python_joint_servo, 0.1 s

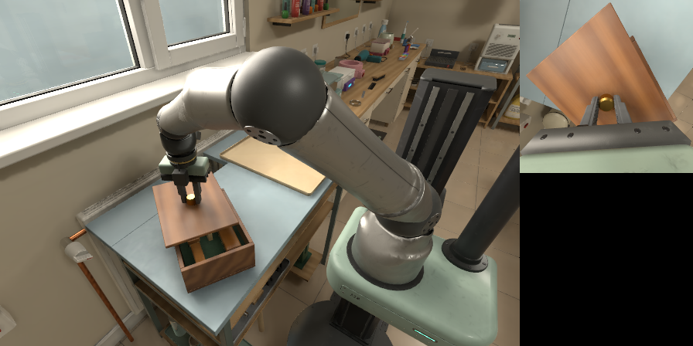R joints 27 45 -66 106 47 61 39, 179 -473 143, 0 0 -100, -49 87 0, 27. Torso joints 489. Base. Camera 515 -13 625, -66 -46 -60, -57 82 -1
arm.servo_j([0.469, 0.785, -1.145, 1.858, 0.828, 1.069, 0.675])
arm.gripper.move(0.027)
torso.move(0.489)
base.move(0.000, 0.000, 0.000)

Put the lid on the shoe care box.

arm.servo_j([0.435, 0.765, -1.159, 1.895, 0.822, 1.054, 0.678])
arm.gripper.move(0.017)
